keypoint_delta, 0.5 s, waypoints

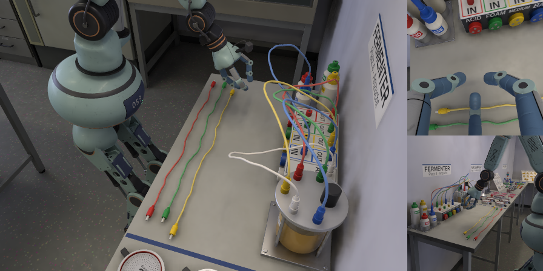R 126 611 885, 55 83 -13, -72 39 -57, 30, tips 0 -24 146, 20 12 146, -20 11 146. Base. Camera 756, -1 69 72, 100 1 0

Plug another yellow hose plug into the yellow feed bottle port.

R504511578452534526439524573t500500500i500500500m500500500
